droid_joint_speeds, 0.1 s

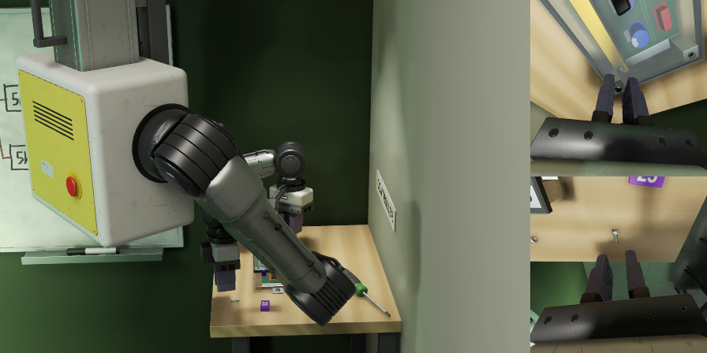R joints 37 9 -82 112 39 -104 -64, 279 58 51, 0 0 -100, -42 -91 0, 20. L joints 40 22 -45 85 42 -100 54, 548 164 67, 0 0 -100, -25 97 0, 15. Torso joints 456. Base. Camera -624 -1296 884, 56 75 -34, 80 -61 -2

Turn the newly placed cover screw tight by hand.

[0.00, 0.01, 0.00, 0.01, 0.00, 0.00, 0.00, 0.78, -0.22, -0.24, 0.43, 0.01, -0.43, -0.22, 1.75, 0.84, 0.000, 0.000, 0.000, 0.00]
